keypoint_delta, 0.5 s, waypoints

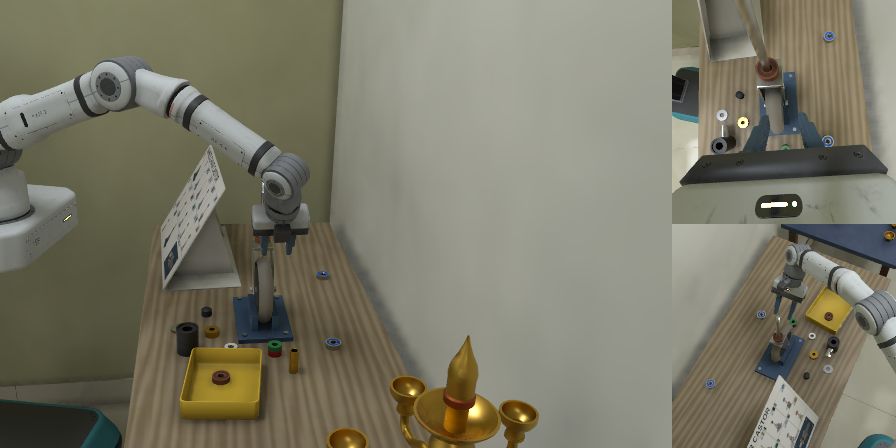R -91 559 1297, -10 87 49, 98 -1 21, 41. Camera 767, 2 36 93, 100 -6 0

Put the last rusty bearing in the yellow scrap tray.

R487490571475500476465501504
